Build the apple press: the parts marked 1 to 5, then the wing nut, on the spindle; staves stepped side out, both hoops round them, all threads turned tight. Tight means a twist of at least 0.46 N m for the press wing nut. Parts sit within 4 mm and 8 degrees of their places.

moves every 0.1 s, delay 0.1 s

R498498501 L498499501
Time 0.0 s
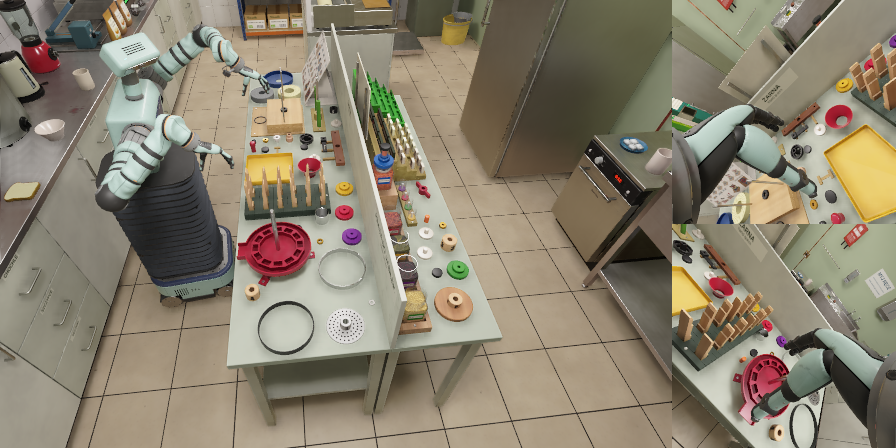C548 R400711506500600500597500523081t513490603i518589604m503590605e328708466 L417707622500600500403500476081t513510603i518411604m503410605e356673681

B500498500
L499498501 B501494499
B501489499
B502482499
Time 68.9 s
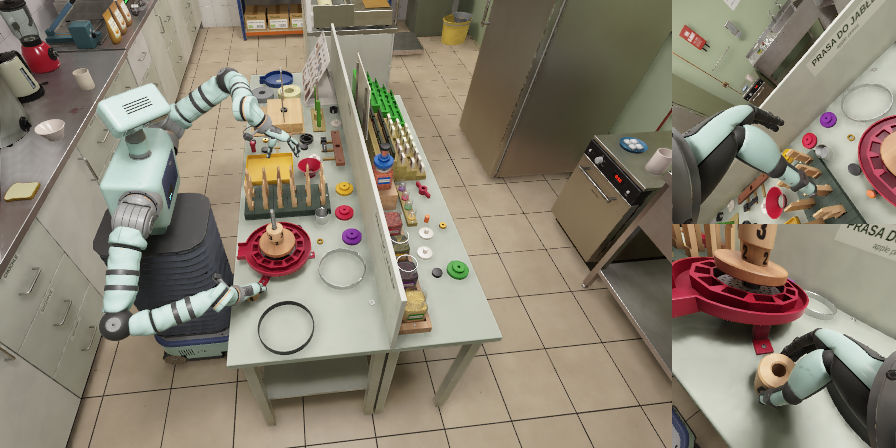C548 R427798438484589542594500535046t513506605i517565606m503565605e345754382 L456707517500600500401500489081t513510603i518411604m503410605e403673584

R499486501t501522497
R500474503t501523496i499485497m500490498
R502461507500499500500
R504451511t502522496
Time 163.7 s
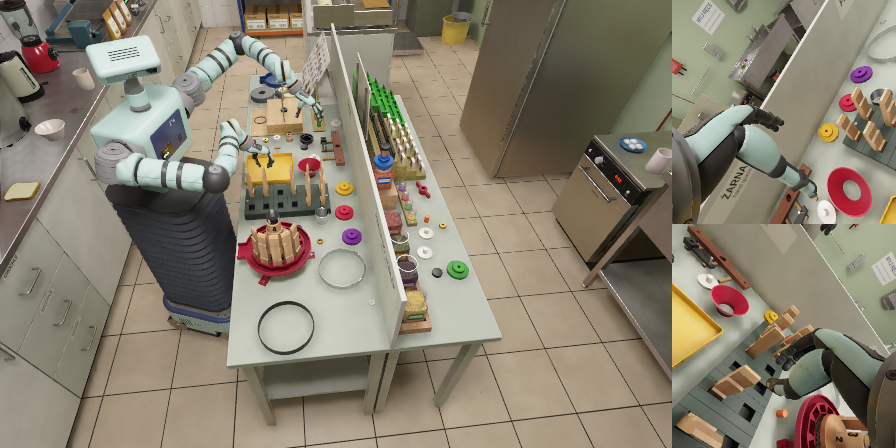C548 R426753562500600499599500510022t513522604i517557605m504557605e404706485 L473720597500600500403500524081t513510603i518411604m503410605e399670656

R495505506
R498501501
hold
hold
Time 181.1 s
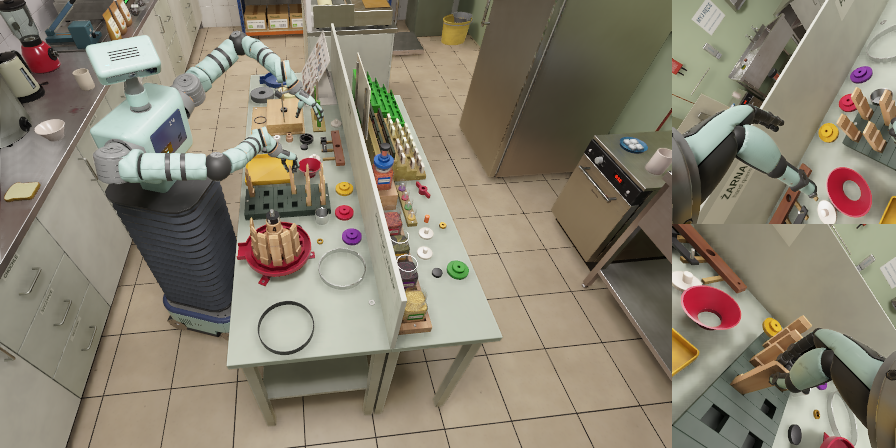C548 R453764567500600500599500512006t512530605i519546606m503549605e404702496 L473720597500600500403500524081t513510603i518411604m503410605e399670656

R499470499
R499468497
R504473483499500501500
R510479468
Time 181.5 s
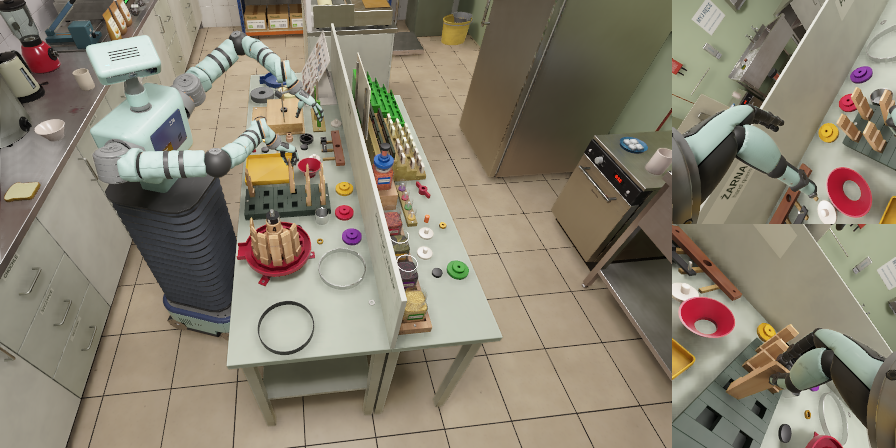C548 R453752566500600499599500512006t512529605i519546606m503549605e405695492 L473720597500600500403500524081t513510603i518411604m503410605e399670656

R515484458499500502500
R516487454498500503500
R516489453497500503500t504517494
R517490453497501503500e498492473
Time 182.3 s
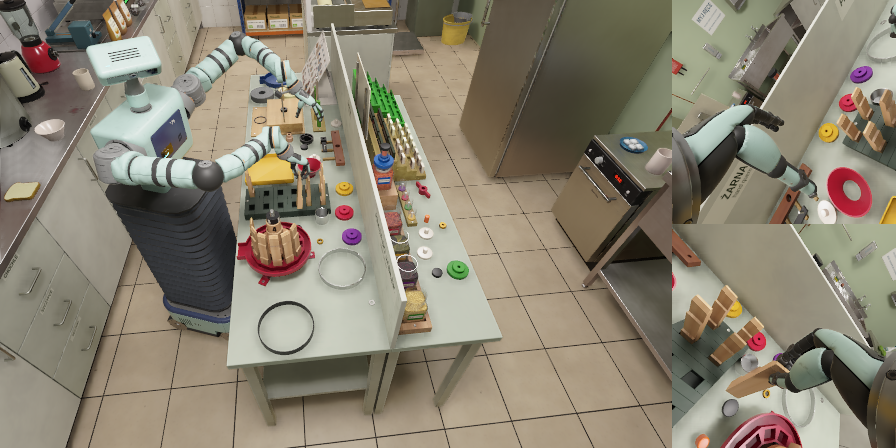C548 R468743527492599493599509511006t513529605i519546606m503549605e404690466 L473720597500600500403500524081t513510603i518411604m503410605e399670656

R509494450497500503500
R508495450498500503500
R506496450498500503500
R504499451497501502500
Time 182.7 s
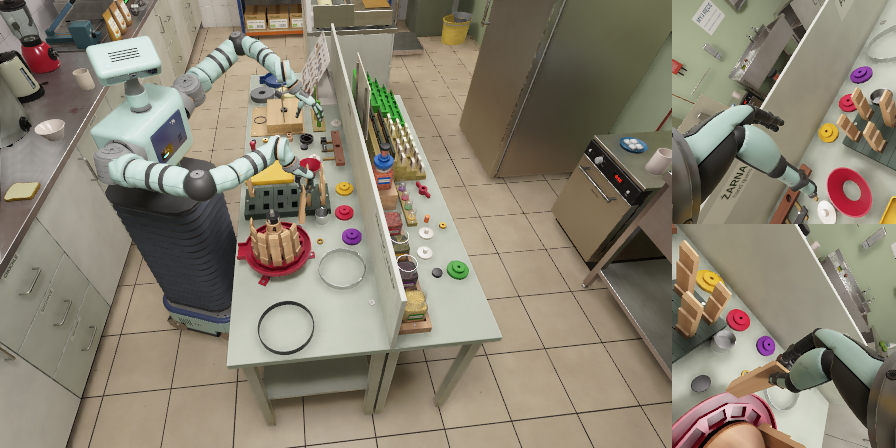C548 R473741505487599489598515511006t513530605i519546606m503549605e401690455 L473720596500600500403500524081t513510603i518411604m503410605e399670656

R500503459498501502500
R496507470
R495507483499500501500
R496503493
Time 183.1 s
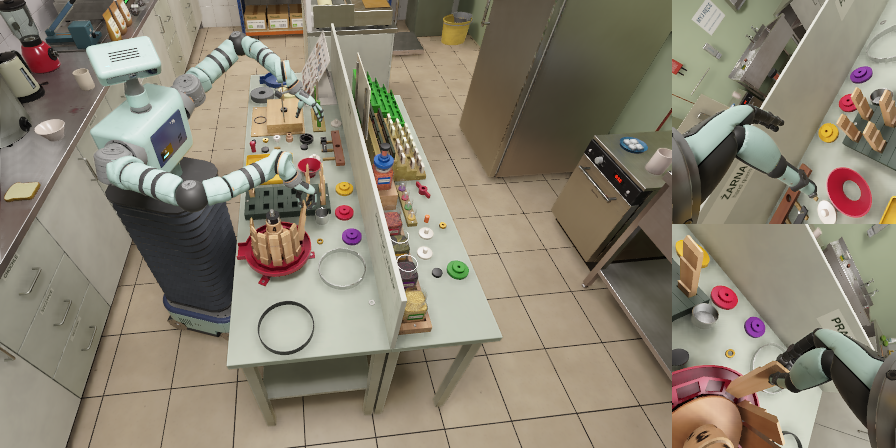C548 R473744489484598487598517510006t513529605i519546606m503549605e398692448 L473720596500600500403500524081t513510603i518411604m503410605e399670656

R497501499
hold
hold
hold
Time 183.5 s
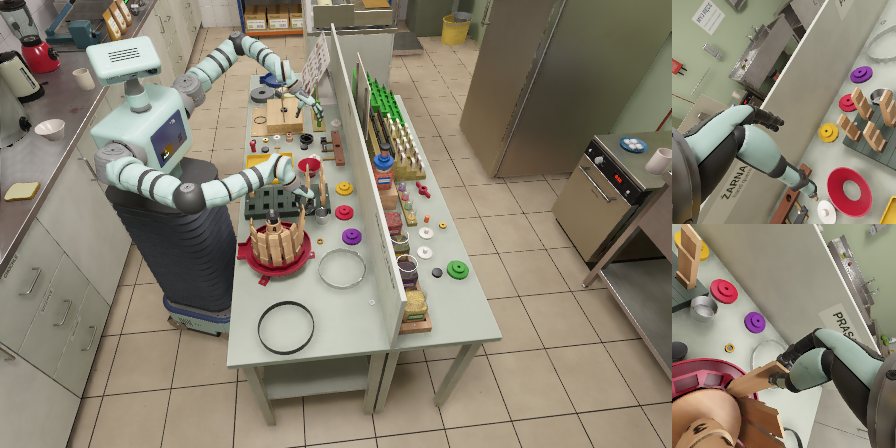C548 R473744489483598486598518510006t513529605i519546606m503549605e398692447 L473720597500600500403500524081t513510603i518411604m503410605e399670656

hold
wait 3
Ri498488495m501495498
R498499499500501499500
R496502497500505497500
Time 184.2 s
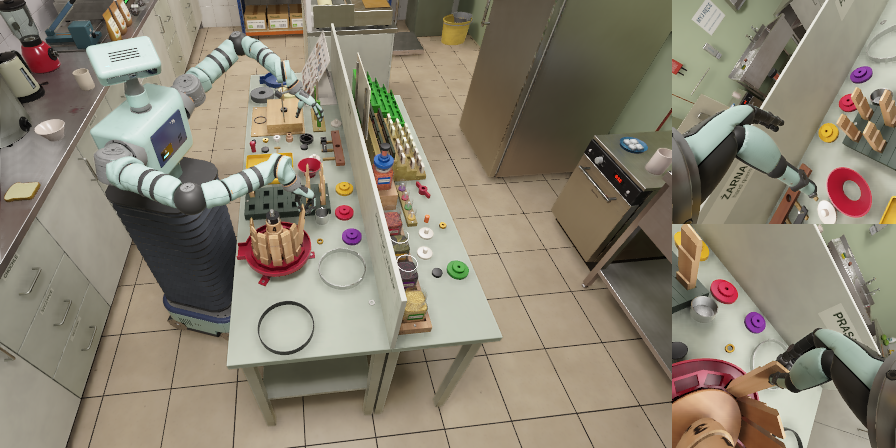C548 R473744489484598486598518510006t513529605i518546606m504549605e397692447 L473720597500600500403500524081t513510603i518411604m503410605e399670656

R494506495501508496500
R496505495
R498503498500502499500
R500501502
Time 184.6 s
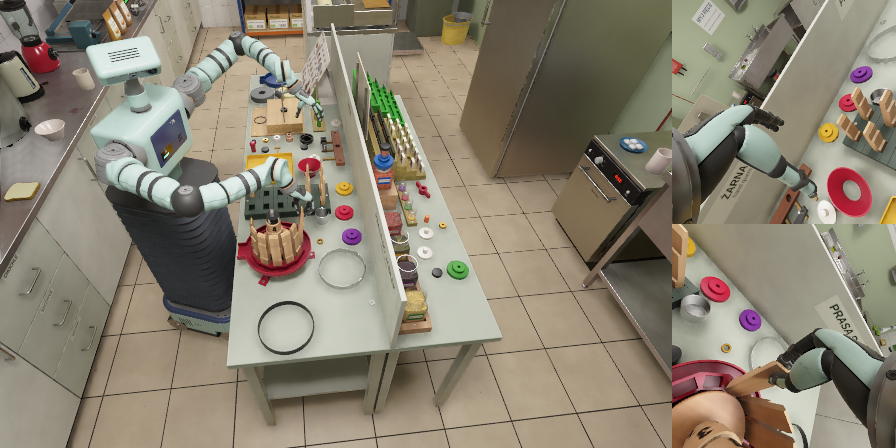C548 R472747487487598489599514502006t513529605i518546606m504549605e396693445 L473720596500600500403500524081t513510603i518411604m503410605e399670656

R502500503
R502499502501500500500
R500499499503500499500
R495501491507500496500
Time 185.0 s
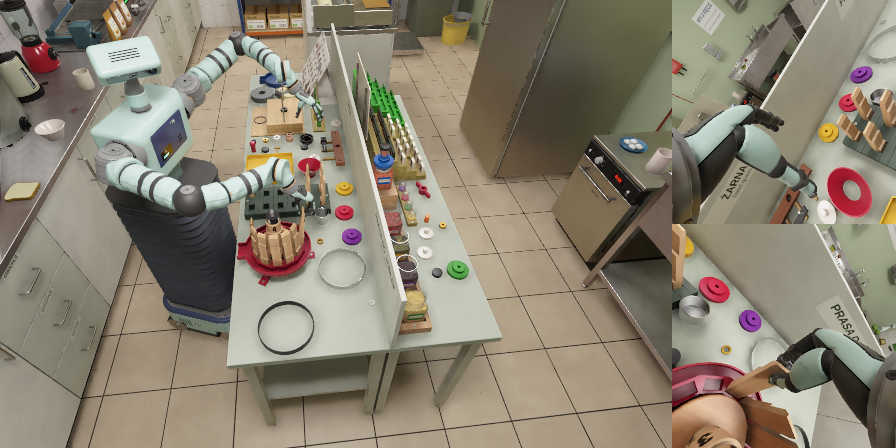C548 R473748489487599490599514502006t513529605i518546606m504549605e397694446 L473720597500600500403500524081t513510603i518411604m503410605e399670656

R490503483510501494500
R485504485508501492500
R484505492503500491500e483505479
R487506497501500493500
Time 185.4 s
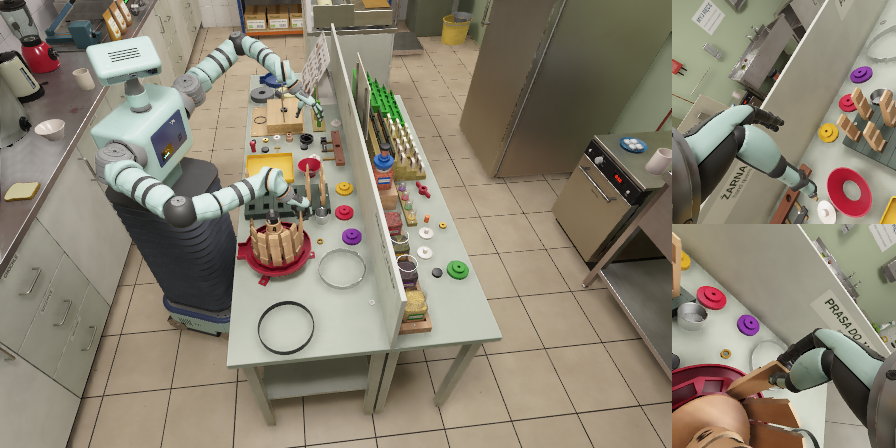C548 R469750484496600501600504502006t513529605i518546606m504549605e389697435 L473719596500600500403500524081t513510603i518411604m503410605e399670656

R490506499501500496500
R495503500
R498501499500500499500t504517494m500495497
R499499499
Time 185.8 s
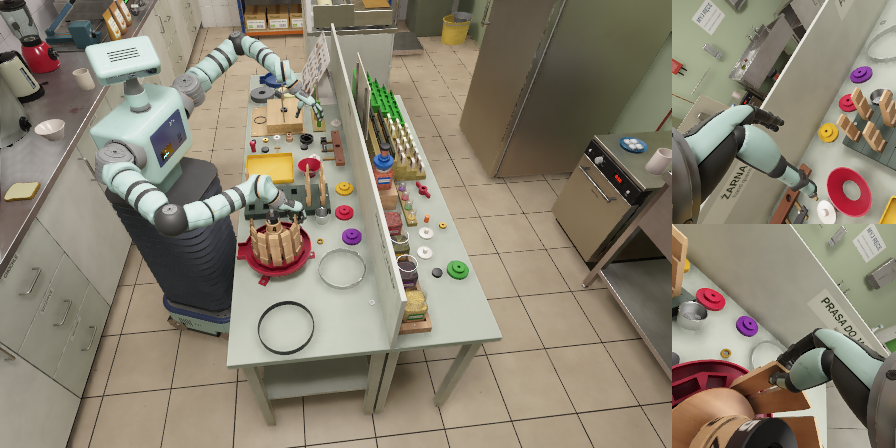C548 R466752483502600501600498502006t513529605i518546606m504549605e387698432 L473720597500600500403500524081t513510603i518411604m503410605e399670656

hold
Rt503513496i499491496m500496498
Rt501504499i500497499m500499500
Rt500499500i500501500m500501500
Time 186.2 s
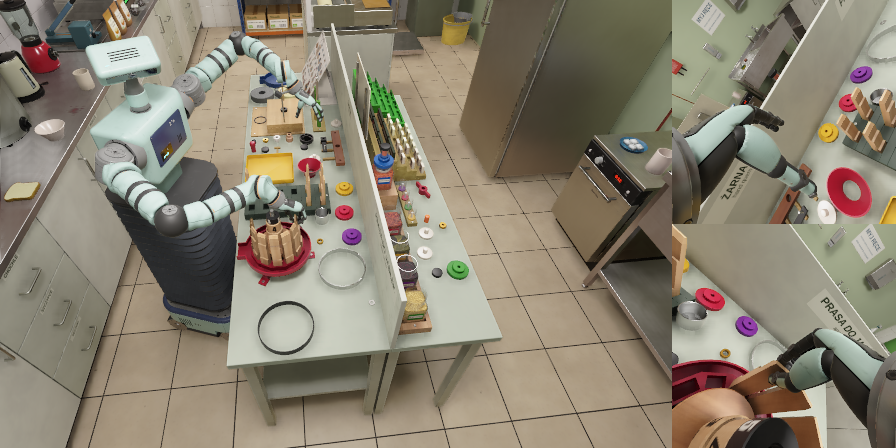C548 R466752483502600501600497502006t513529605i518547606m504548605e387699432 L473720596500600500403500524081t513510603i518411604m503410605e399670656

Rt500499500i500501500m500501500
Rt500498500i500502500m500502500
Rt500498500i500502500m500503500
Rt500496500i500506500m500505500
Rt500497499i499505499m500503500
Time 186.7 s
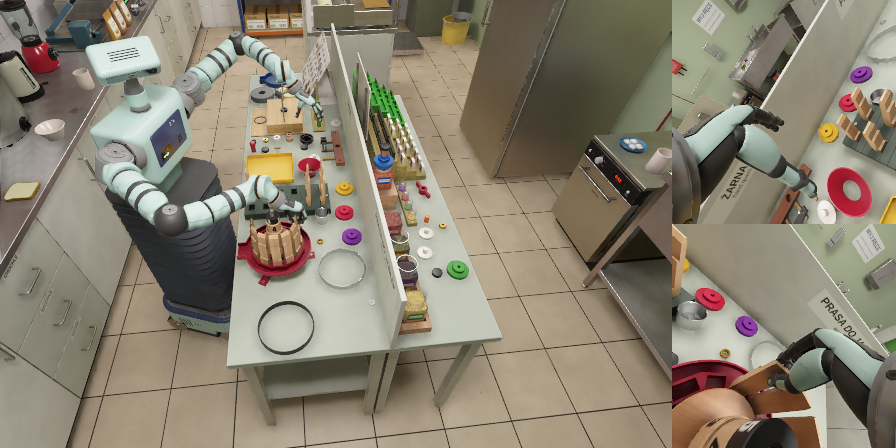C548 R466752483502600501600498502013t513526605i518550606m504552605e387699432 L473720596500600500403500524081t513510603i518411604m503410605e399670656

Rt500499499m500501500
Ri500501499
Rt500501500
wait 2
R498487499t500498500i500502500m500502500
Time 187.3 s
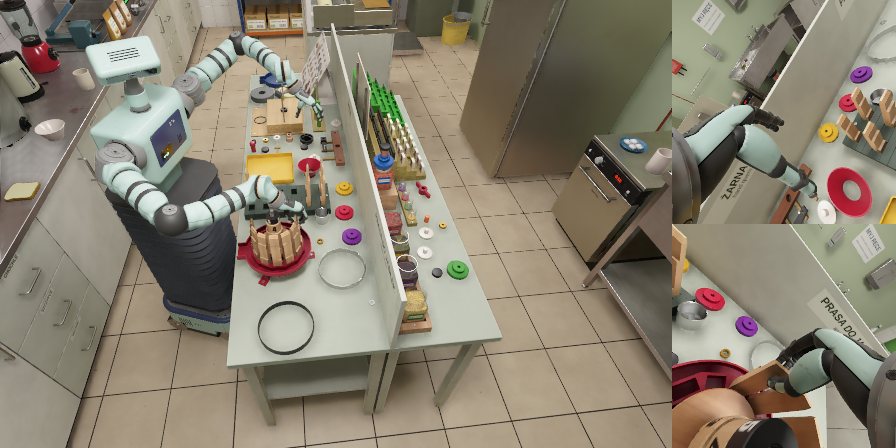C548 R466752483502600501600498502016t513525604i518554605m504553605e387699432 L473720596500600500403500524081t513510603i518411604m503410605e399670656

R498475502t500497500i500503500m500503500
R501475517500499500500m500503500
R504482535
R506490545500498500500
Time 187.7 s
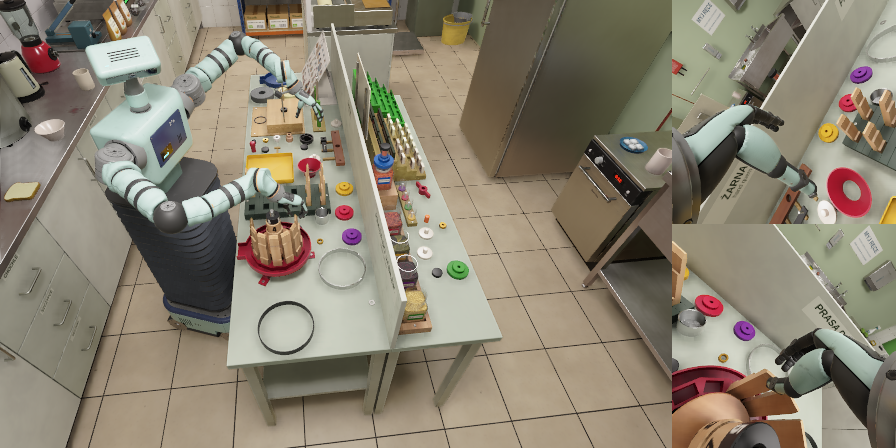C548 R467744488502600502600497503021t513523605i518556605m504556605e390694436 L473719596500600500403500524081t513510603i518411604m503410605e399670656

R507497550499498500500
R507500552499498501500
R507501552500497500500
R507501552500497500500e518501543
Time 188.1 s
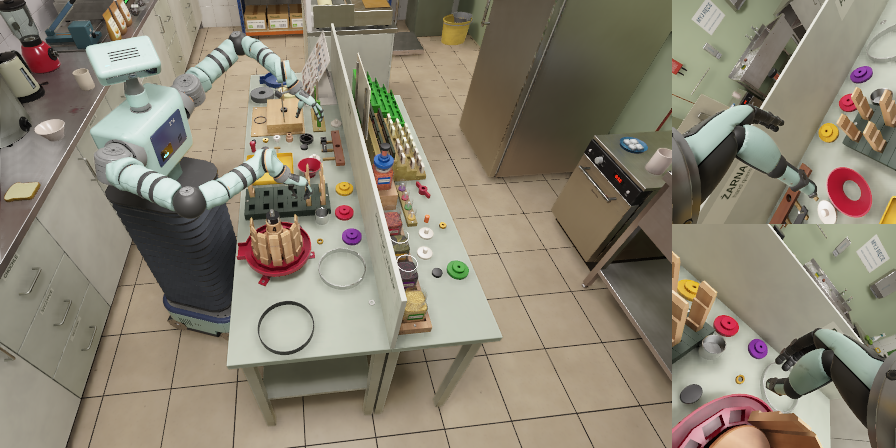C548 R470743511501600500600499506022t513522605i518556605m504556605e400695453 L473720597500600500403500524081t513510603i518411604m503410605e399670656

R506501551500498500500e516500546
R505504551500498500500e512503547
R504507550500497500500
R502513546
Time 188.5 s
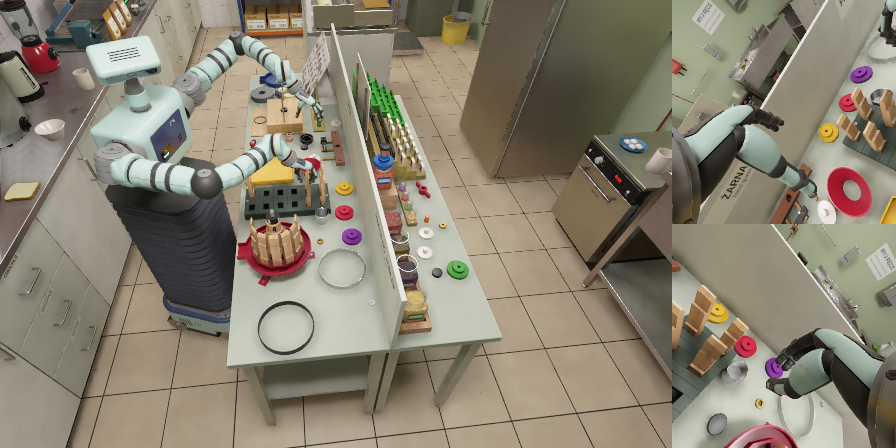C548 R473746534500600500600500510022t513522605i518556605m504556605e405695474 L473720597500600500403500524081t513510603i518411604m503410605e399670656

R500517540501498499500
R499518526
R498515512
R498508504
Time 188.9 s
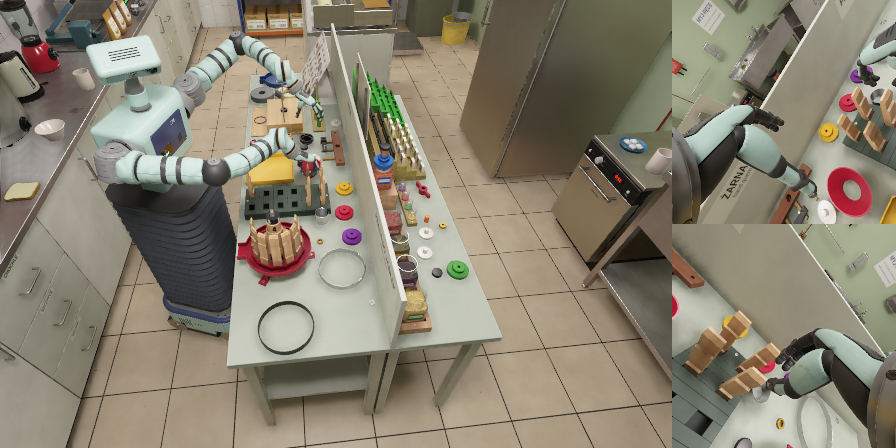C548 R473753549500600500599500512022t513522605i518556605m504556605e405700486 L473720597500600500403500524081t513510603i518411604m503410605e399670656

hold
R499499499500500500500
hold
hold
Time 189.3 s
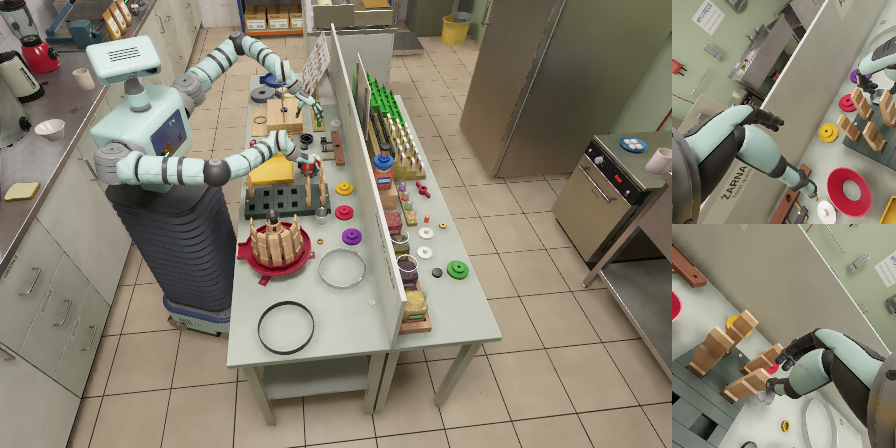C548 R473755550500600500599500512022t513522605i518556605m504556605e405701487 L473720596500600500403500524081t513510603i518411604m503410605e399670656

hold
hold
hold
R498508499
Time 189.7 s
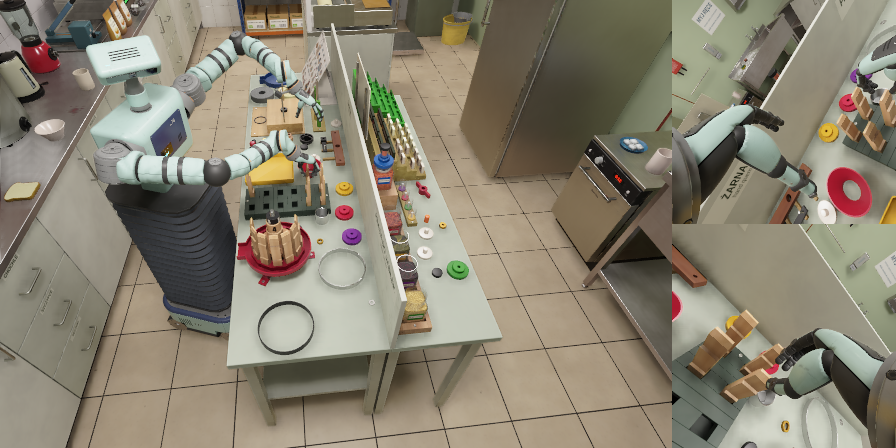C548 R474755550500600500599500512022t513522605i518556605m504556605e405701487 L473720597500600500403500524081t513510603i518411604m503410605e399670656

R498519500t500504500i500498500m500497500
R498522500t500506500i500496500m500495500
R498518500i500496500
R498510499t500505500i500495500m500495500
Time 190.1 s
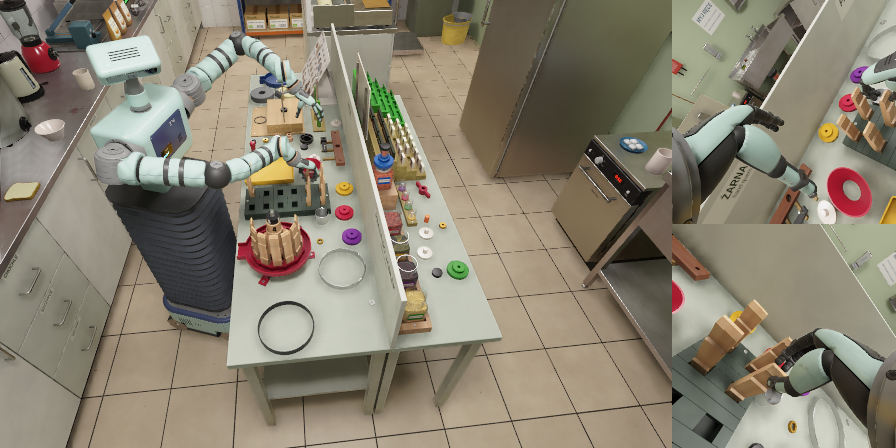C548 R473763550500600500599500512015t513526605i518554605m504553605e404705488 L473720597500600500403500524081t513510603i518411604m503410605e399670656

Rt500505500i500495500m500495500
Ri500495500m500495500
Rt500501500i500495500m500495500
Rt500504498i499498499m500499499
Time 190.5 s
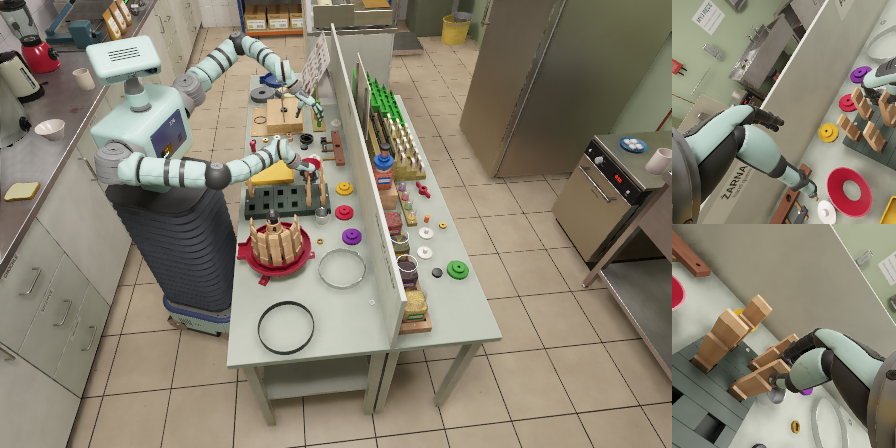C548 R473765550500600500599500512008t513529605i518550606m504549606e404707489 L473720597500600500403500524081t513510603i518411604m503410605e399670656

Rt501510496i499496498m500498498
R499499499t501516495i499494497m500497498
Rt501515495i500493497m500496498
R498496499t501513496i500492497
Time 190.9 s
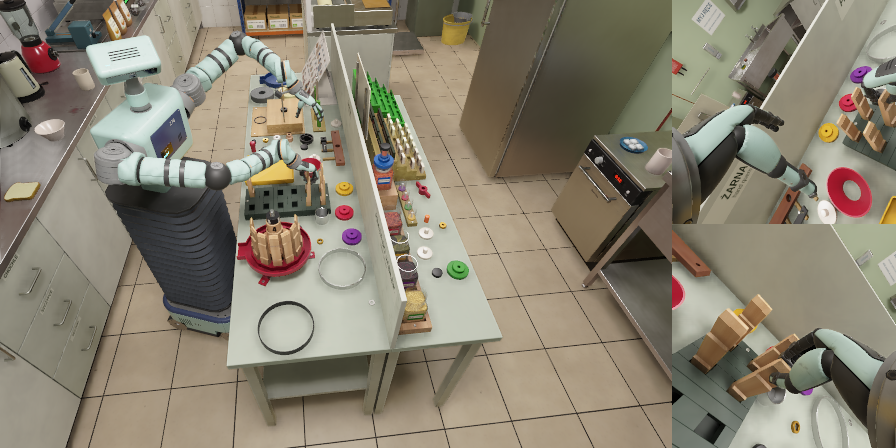C548 R473765550500600500599500512006t513531604i518549605m504549605e404707489 L473720597500600500403500524081t513510603i518411604m503410605e399670656

R498486499
R498476499
R498469499e504482497
R495467496500501499500e504480492
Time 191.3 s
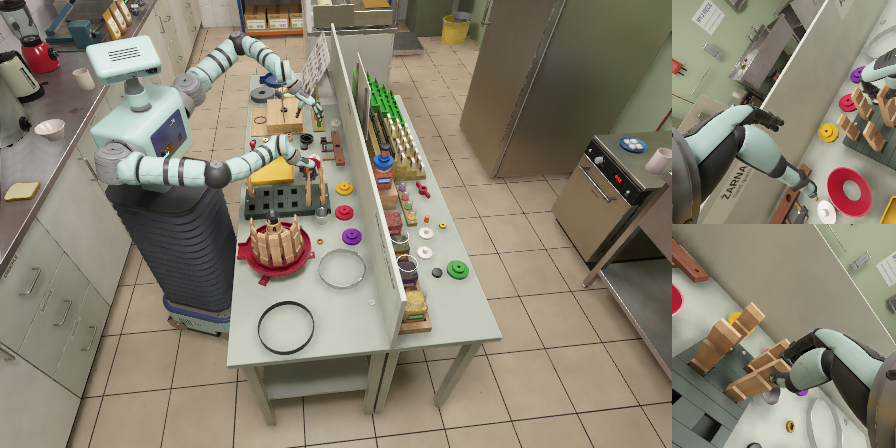C548 R473758550500600500599500512006t513531604i518549605m504549605e404704488 L473720597500600500403500524081t513510603i518411604m503410605e399670656

R484471486499503499500e502482477
R471475476499506498500
R463479470498508497500
R460482467498510497500
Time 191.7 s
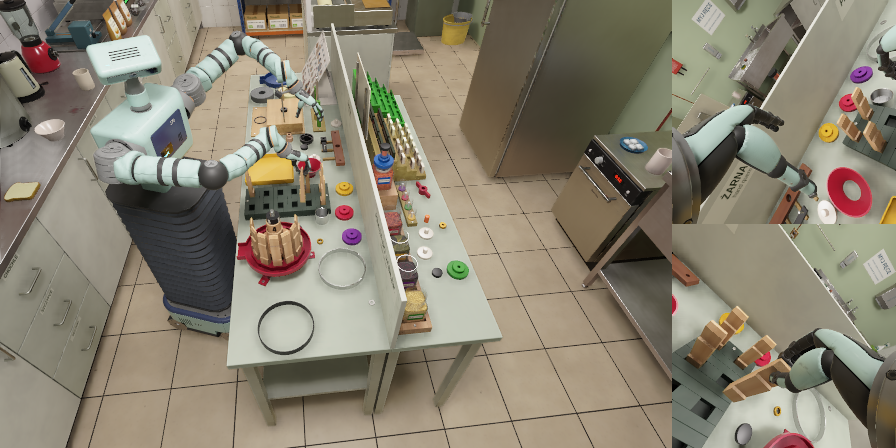C548 R463746541505600499600496504006t513531604i518549605m504549605e405694473 L473720597500600500403500524081t513510603i518411604m503410605e399670656

R459484467497511498500
R459485467497512498500
R459488467496512497500
R459492465496512497500
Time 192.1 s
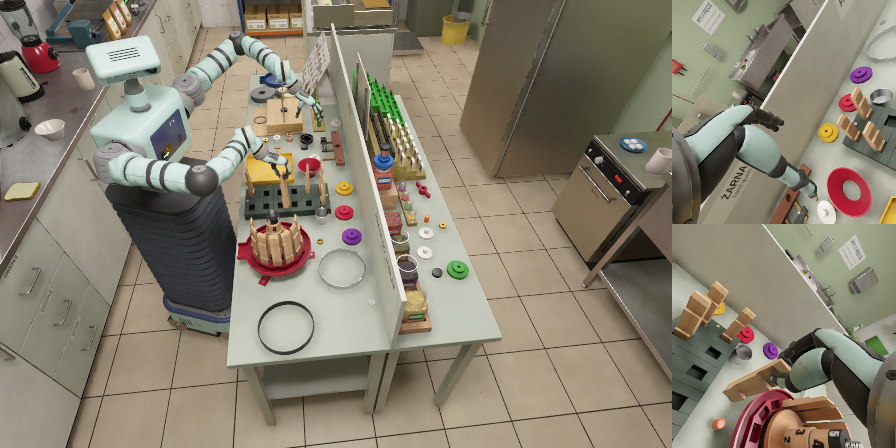C548 R448740528509599495599491489006t513531604i518549605m504549605e403688462 L473720596500600500403500524081t513510603i518411604m503410605e399670656

R461496462496513498500
R463498460496513498500
R464501459496511499500
R467503459496510499500
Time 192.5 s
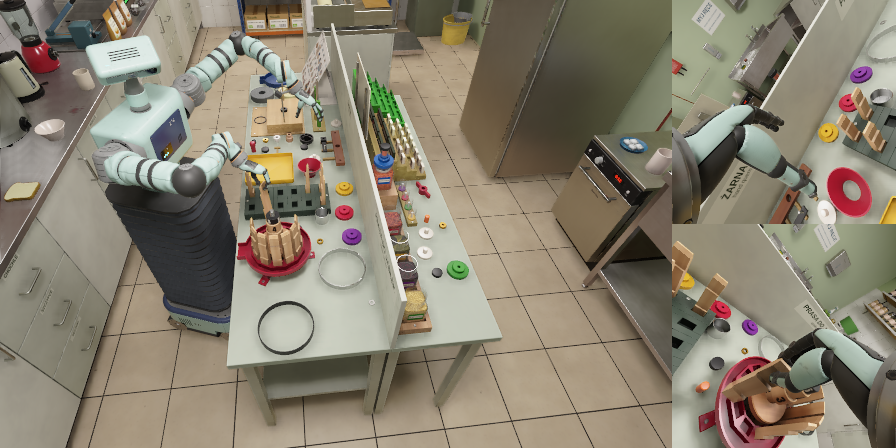C548 R431739509512598487595485471006t513531604i518549605m504549605e397677450 L473720596500600500403500524081t513510603i518411604m503410605e399670656

R476507464497509499500
R485511472498507500500
R493510483498504500500
R499506492
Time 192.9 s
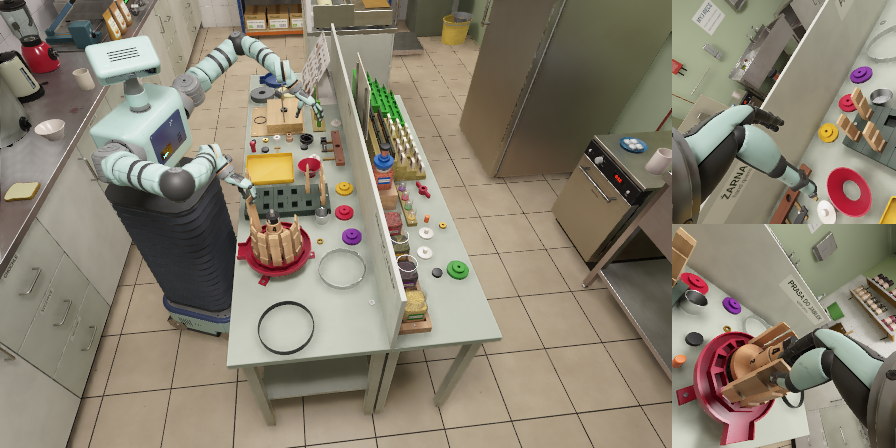C548 R424743496512598483591482463006t513531604i518549605m504549605e394676444 L473720596500600500403500524081t513510603i518411604m503410605e399670656

hold
hold
hold
hold
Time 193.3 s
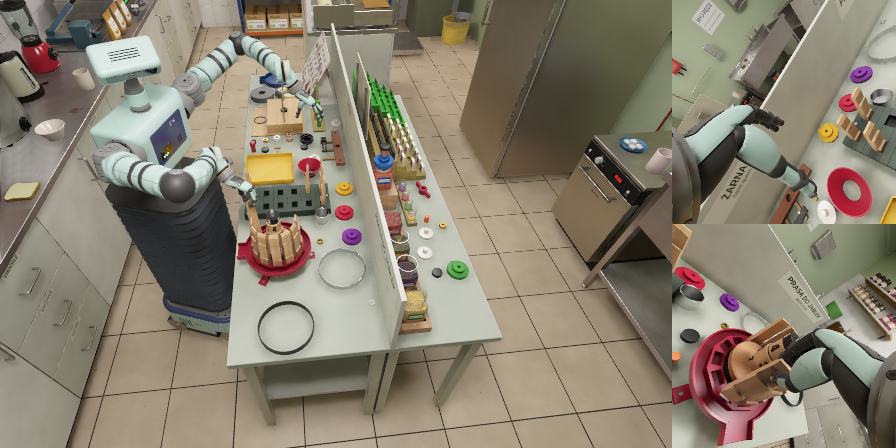C548 R424744496512598483591482462006t513531604i518549605m504549605e394677443 L473720597500600500403500524081t513510603i518411604m503410605e399670656

R499499499
hold
hold
hold
R498503498498498499500
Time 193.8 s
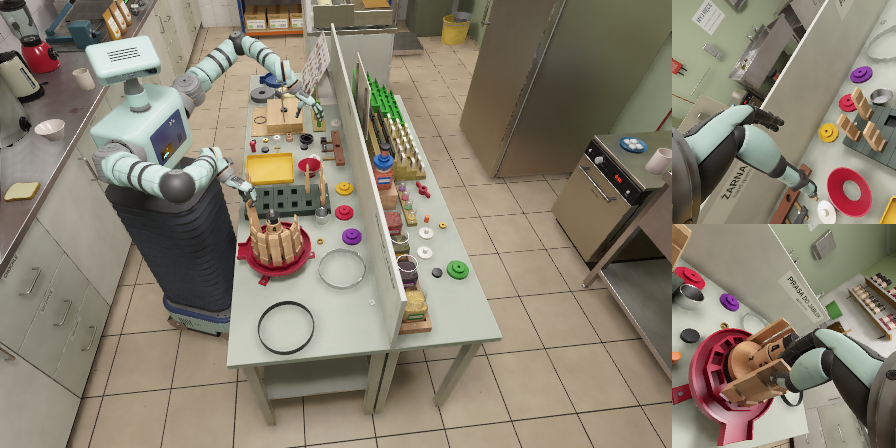C548 R425744496512598483591482462006t513531604i518549605m504549605e394677443 L473720596500600500403500524081t513510603i518411604m503410605e399670656

R498507496496495498500
R499507497
R499504499499499499500
R497501502
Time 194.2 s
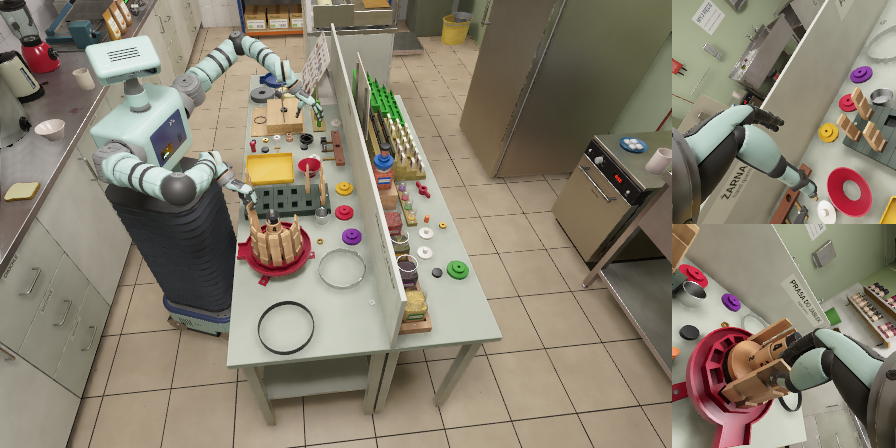C548 R425747495514597480592479467006t513531604i518549605m504549605e394679443 L473720596500600500403500524081t513510603i518411604m503410605e399670656

R496499504
R497499503501500500500
R498500500503500501500
R499501490508500501500
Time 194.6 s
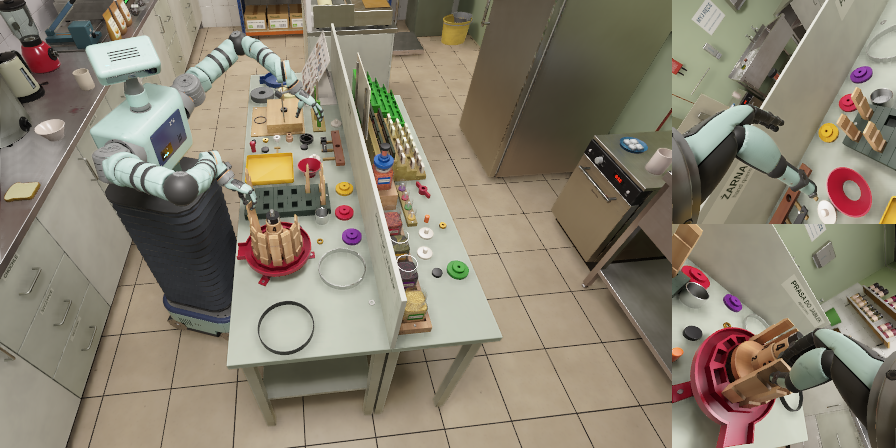C548 R424748496514597481592480467006t513531604i518549605m504549605e395680444 L473720597500600500403500524081t513510603i518411604m503410605e399670656

R501502481512499501500
R506504482510499504500
R510506488506500507500
R509506493503500506500
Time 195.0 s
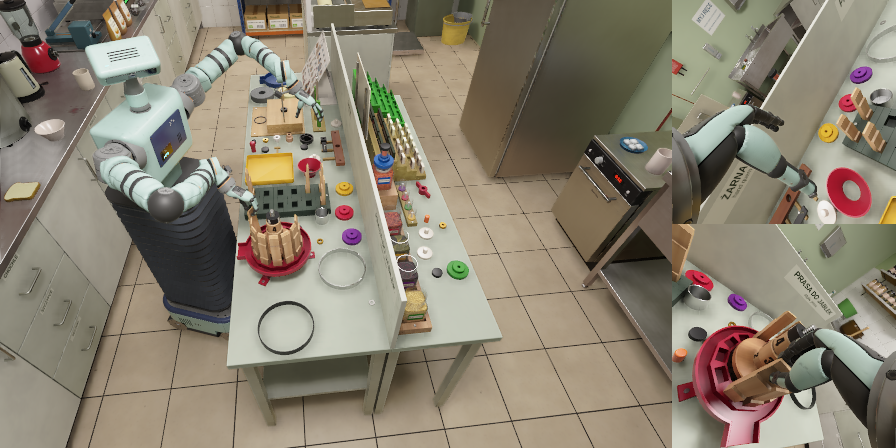C548 R426750490509599494593489465006t513531604i518549605m504549605e387684433 L473719596500600500403500524081t513510603i518411604m503410605e399670656

R507505496502500504500
R503503498501500502500t500512495m500495497
hold
hold
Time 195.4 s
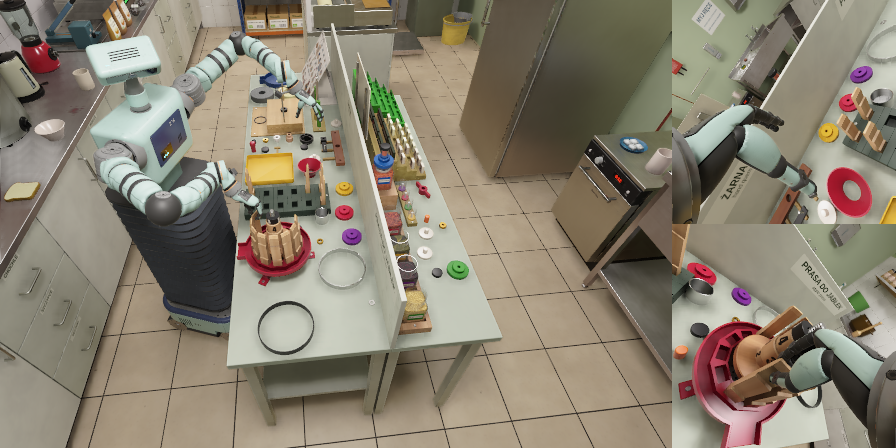C548 R429753489503600496594496465006t513531604i518549605m504549605e385685430 L473720597500600500403500524081t513510603i518411604m503410605e399670656

hold
Rt500509497i499494498m500496498
Rt500503499i500498499m500499499
Rt500499500i500501500m500501500
Rt500499500i500502500m500501500
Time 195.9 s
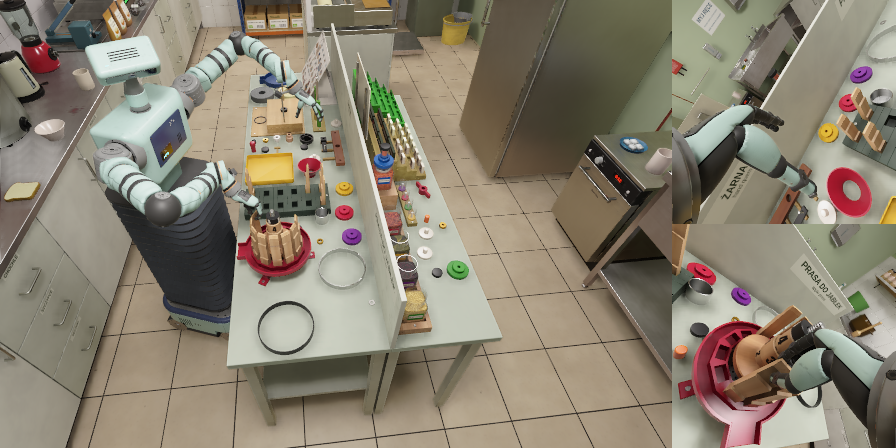C548 R429753489504600496594495465007t512530604i518550605m503549605e385685430 L473720596500600500403500524081t513510603i518411604m503410605e399670656

Rt500498500i500502500m500502500
Rt500498500i500502500m500502500
hold
Rt500498500
Rm500501500
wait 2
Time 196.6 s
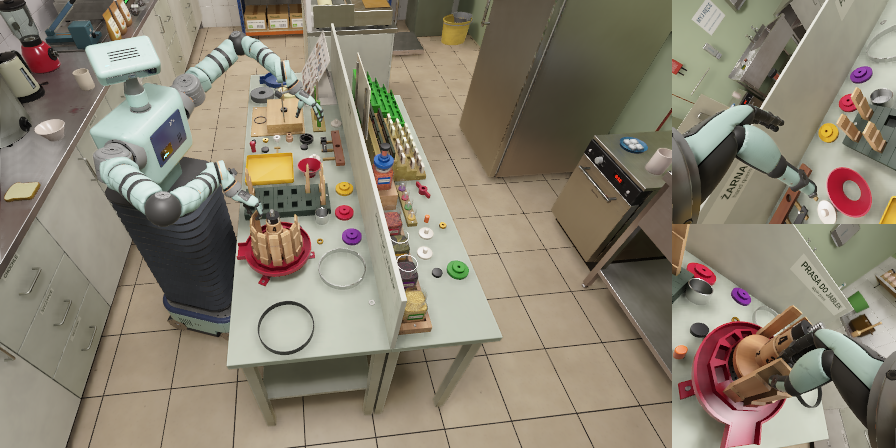C548 R429753489504600496594495465014t512526604i518553605m503553605e385685430 L473720596500600500403500524081t513510603i518411604m503410605e399670656

Rt500499500
hold
R499499500
R499499501
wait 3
R498488499500500501500t501498500i500503500m500502500
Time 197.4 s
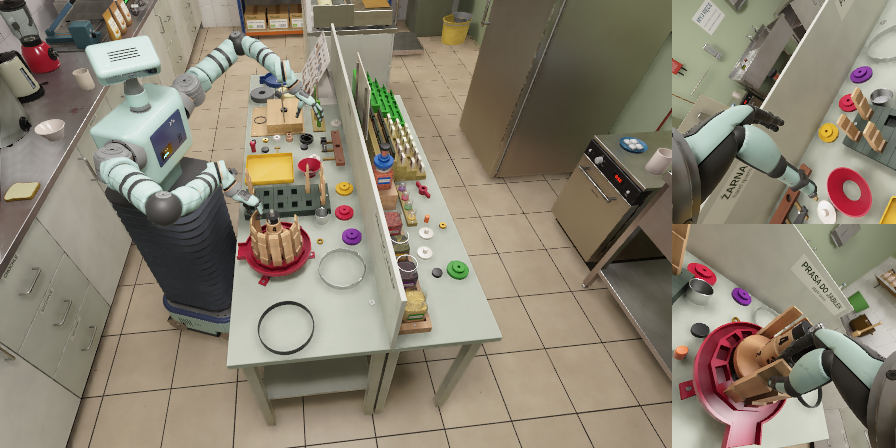C548 R429753489504600496594495465015t512526604i518553605m503553605e386685431 L473720596500600500403500524081t513510603i518411604m503410605e399670656

R497477502t501497500i500504500m500504500
R494476515501498501500t500497500
R491481530501496500500
R489491541500494500500
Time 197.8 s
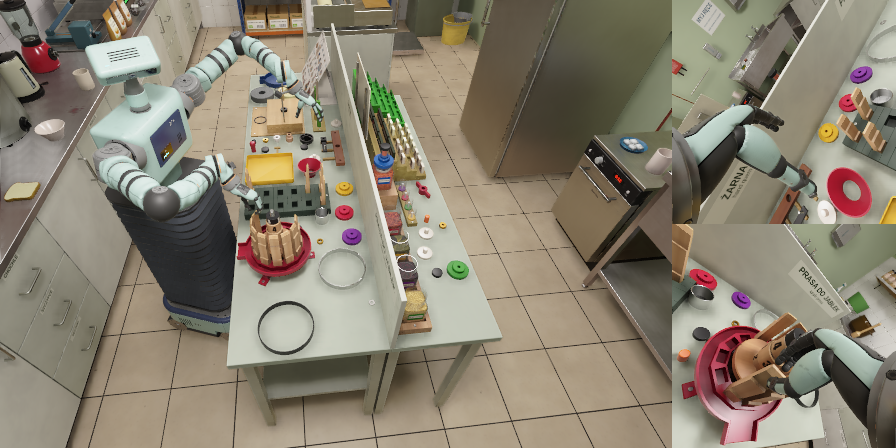C548 R427745494503600497594497467021t513523604i518556605m503556605e388679435 L473719596500600500403500524081t513510603i518411604m503410605e399670656

R488499547500492501500
R488502549501491501500
R487503549501490501500
R485504547501490501500
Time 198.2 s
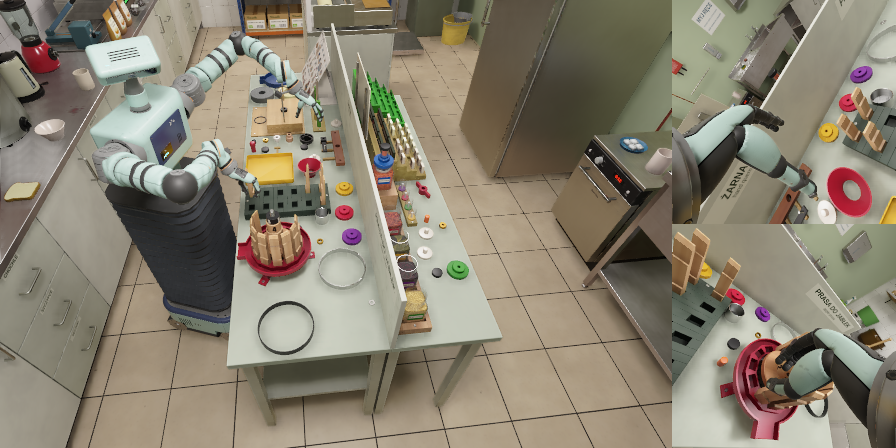C548 R422745515502600498598498479021t512523604i518556605m503557605e399679452 L473720597500600500403500524081t513510603i518411604m503410605e399670656

R485505547501489501500
R485505547502489500500
R485505547502490500500
R485506547501490501500
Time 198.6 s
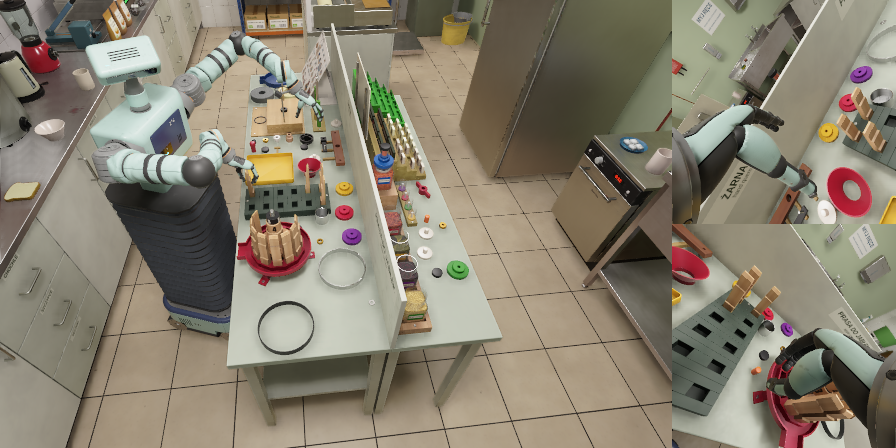C548 R416747536501600499600499495021t512523604i518556605m503557605e404681470 L473720597500600500403500524081t513510603i518411604m503410605e399670656

R485506547501490501500
R486507544501492500500
R488509539501493500500e501517533
R491511527501495501500
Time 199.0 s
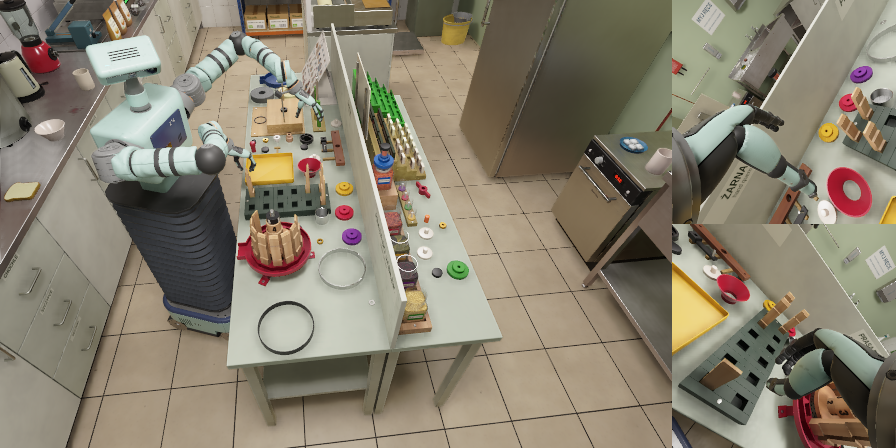C548 R410751556500600499600500508021t512523604i518556605m503557605e406686487 L473720597500600500403500524081t513510603i518411604m503410605e399670656

R494510515
R497505505501499500500
R499501500
hold
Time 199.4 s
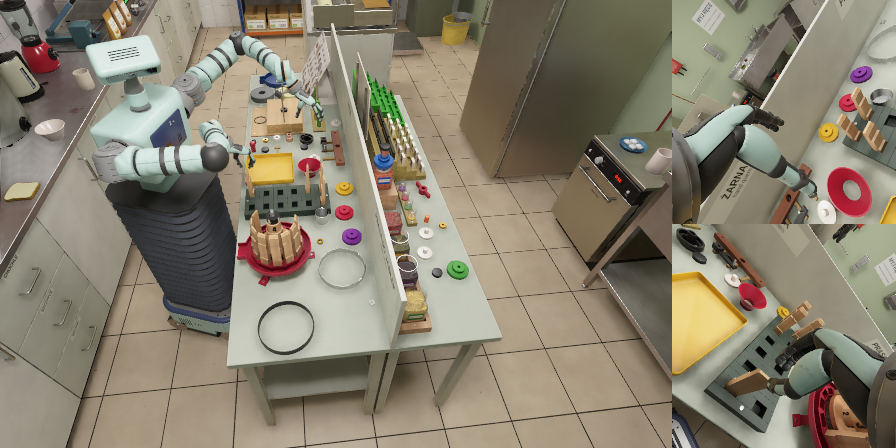C548 R408755562499600499599501511021t512523604i518556605m503557605e405690491 L473720597500600500403500524081t513510603i518411604m503410605e399670656

hold
hold
R499508500501499499500
R499518499501499498500t500502500i500498500m500497500
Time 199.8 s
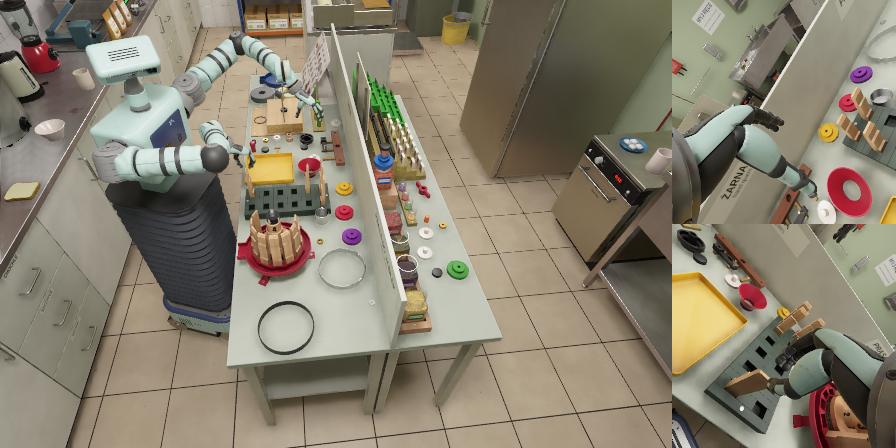C548 R408757563500600500599500512022t512523604i518556605m503557605e405691491 L473720597500600500403500524081t513510603i518411604m503410605e399670656

R498521499t500505500i500496500m500495500
R498518499i500496500
R499510499i500495500m500495500
R499502499t500503500i500495500m500495500
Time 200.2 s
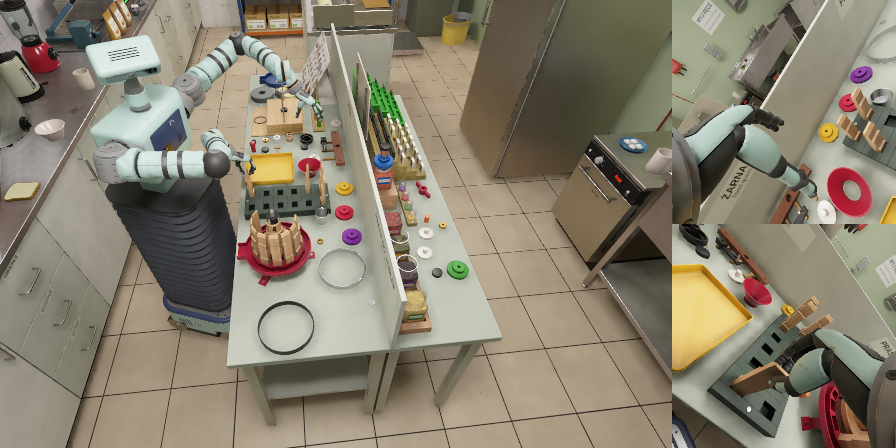C548 R408764562501600501599499512013t513527604i518552605m503552605e405697491 L473720597500600500403500524081t513510603i518411604m503410605e399670656

Rt500503500i500495500m500495500
Rt500503500i500495500m500495500
Rt500499500i500495500m500497500
Rt500503499i499498499m500499499
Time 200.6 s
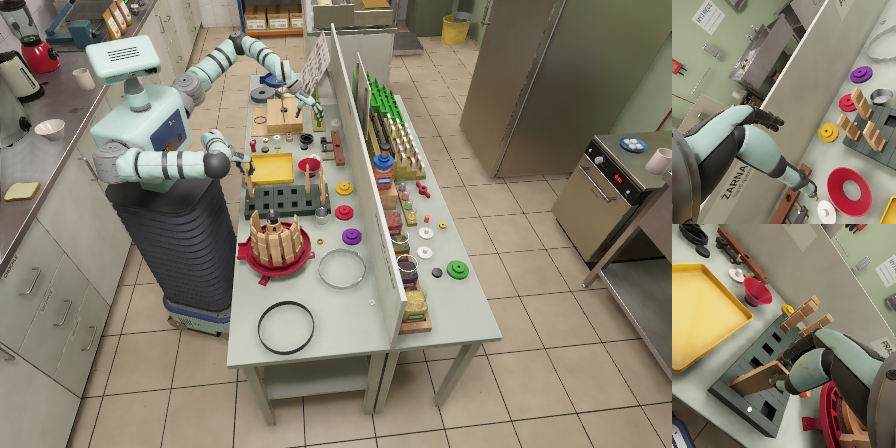C548 R408765562501600501599499512008t513528605i518548606m503548606e405697491 L473720597500600500403500524081t513510603i518411604m503410605e399670656

Rt501509497i499496498m500498498
Rt502516495i499494497m500497498
R499497500
R498488500t501513496i500492497m501496498
